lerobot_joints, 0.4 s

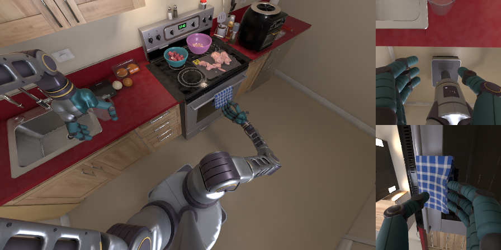R joints 114 107 79 58 12 61 43, 445 -844 706, 99 0 15, 15 0 -99, 56, tips 0 -42 232, 37 40 234, 0 42 235, -37 42 235. L joints -38 19 -25 106 -14 63 111, 582 121 1141, 0 2 -100, 0 -100 -2, 120, tips 0 76 232, 37 -73 234, 0 -73 235, -37 -73 234. Torso joints 61. Camera 27 -44 1746, 39 -29 -87, -60 -80 0
{"right_j1.pos": 113.8, "right_j2.pos": 106.9, "right_j3.pos": 78.5, "right_j4.pos": 57.5, "right_j5.pos": 12.3, "right_j6.pos": 61.5, "right_j7.pos": 43.2, "right_grip.pos": 28, "right_thumb_x.pos": 0.0, "right_thumb_y.pos": -42.4, "right_thumb_z.pos": 231.7, "right_index_x.pos": 36.8, "right_index_y.pos": 39.9, "right_index_z.pos": 234.4, "right_middle_x.pos": 0.0, "right_middle_y.pos": 41.5, "right_middle_z.pos": 234.6, "right_ring_x.pos": -36.8, "right_ring_y.pos": 41.7, "right_ring_z.pos": 234.5, "left_j1.pos": -38.4, "left_j2.pos": 18.6, "left_j3.pos": -25.4, "left_j4.pos": 105.7, "left_j5.pos": -14.1, "left_j6.pos": 63.4, "left_j7.pos": 111.0, "left_grip.pos": 60, "left_thumb_x.pos": 0.0, "left_thumb_y.pos": 75.6, "left_thumb_z.pos": 231.6, "left_index_x.pos": 36.8, "left_index_y.pos": -72.9, "left_index_z.pos": 234.4, "left_middle_x.pos": 0.0, "left_middle_y.pos": -73.1, "left_middle_z.pos": 234.6, "left_ring_x.pos": -36.8, "left_ring_y.pos": -73.0, "left_ring_z.pos": 234.5, "t1.pos": 61.3}

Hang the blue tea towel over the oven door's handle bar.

{"right_j1.pos": 118.1, "right_j2.pos": 104.0, "right_j3.pos": 75.3, "right_j4.pos": 61.2, "right_j5.pos": 11.4, "right_j6.pos": 59.4, "right_j7.pos": 44.7, "right_grip.pos": 30, "right_thumb_x.pos": 0.0, "right_thumb_y.pos": -45.8, "right_thumb_z.pos": 231.6, "right_index_x.pos": 36.9, "right_index_y.pos": 42.9, "right_index_z.pos": 234.7, "right_middle_x.pos": 0.0, "right_middle_y.pos": 42.6, "right_middle_z.pos": 234.4, "right_ring_x.pos": -36.9, "right_ring_y.pos": 43.2, "right_ring_z.pos": 234.6, "left_j1.pos": -38.4, "left_j2.pos": 18.6, "left_j3.pos": -25.4, "left_j4.pos": 105.7, "left_j5.pos": -14.1, "left_j6.pos": 63.3, "left_j7.pos": 111.0, "left_grip.pos": 60, "left_thumb_x.pos": 0.0, "left_thumb_y.pos": 75.6, "left_thumb_z.pos": 231.5, "left_index_x.pos": 36.9, "left_index_y.pos": -73.3, "left_index_z.pos": 234.4, "left_middle_x.pos": 0.0, "left_middle_y.pos": -73.7, "left_middle_z.pos": 234.7, "left_ring_x.pos": -36.9, "left_ring_y.pos": -73.3, "left_ring_z.pos": 234.5, "t1.pos": 61.3}
